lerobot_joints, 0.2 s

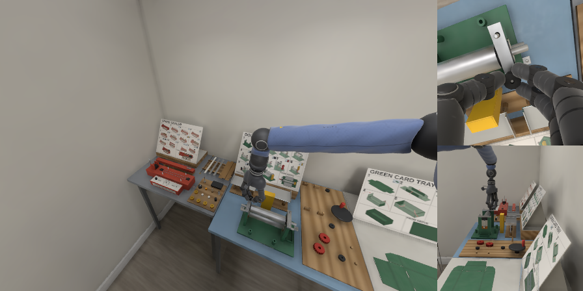R joints 97 13 -107 108 -73 2 115, 646 81 173, 0 1 -100, 36 93 0, 11, tips 0 -18 175, 15 11 177, -15 19 178. Torso joints 792. Base. Camera 138 34 827, 75 35 -56, 42 -91 0
{"j1.pos": 97.3, "j2.pos": 13.2, "j3.pos": -107.3, "j4.pos": 107.7, "j5.pos": -72.8, "j6.pos": 2.1, "j7.pos": 114.8, "grip.pos": 7, "thumb_x.pos": 0.0, "thumb_y.pos": -18.3, "thumb_z.pos": 175.4, "index_x.pos": 15.2, "index_y.pos": 11.4, "index_z.pos": 176.8, "middle_x.pos": -15.2, "middle_y.pos": 19.0, "middle_z.pos": 177.9, "t1.pos": 792.2, "forward.pos": 0.0, "left.pos": 0.0, "turn_left.pos": 0.0}

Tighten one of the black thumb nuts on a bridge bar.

{"j1.pos": 98.9, "j2.pos": 12.8, "j3.pos": -109.5, "j4.pos": 107.7, "j5.pos": -70.4, "j6.pos": 3.0, "j7.pos": 135.1, "grip.pos": 0, "thumb_x.pos": 0.0, "thumb_y.pos": 0.6, "thumb_z.pos": 166.9, "index_x.pos": 15.2, "index_y.pos": 2.4, "index_z.pos": 172.8, "middle_x.pos": -15.2, "middle_y.pos": -1.9, "middle_z.pos": 168.9, "t1.pos": 793.4, "forward.pos": 0.0, "left.pos": -0.1, "turn_left.pos": 0.0}
